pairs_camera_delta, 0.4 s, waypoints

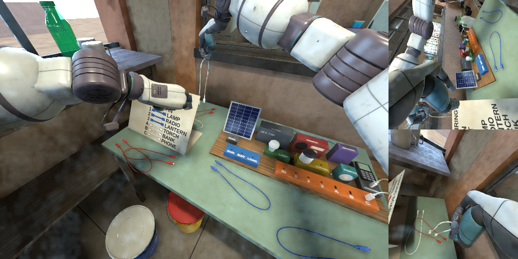R 60 -347 697, 1 75 66, -40 -60 69, 0, tips 24 48 134, 28 65 136, 9 56 79. L -52 -79 494, 15 4 99, -99 4 15, 11, tips 21 -36 153, 23 -80 155, 9 -54 93. Base. Camera 572, 0 -75 -66

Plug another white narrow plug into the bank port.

R: position x=+0 y=+0 z=+0 rotation rx=+0.7 ry=-0.3 rz=+0.4 thumb thumb_x=+1 thumb_y=+6 thumb_z=-3 index index_x=+1 index_y=-5 index_z=-3 middle middle_x=+0 middle_y=+0 middle_z=+0 | L: position x=+0 y=+0 z=+0 thumb thumb_x=+0 thumb_y=+0 thumb_z=+0 index index_x=+0 index_y=+0 index_z=+0 middle middle_x=+0 middle_y=-1 middle_z=-1 | base forward=+0 left=+0 turn_left=+0.0
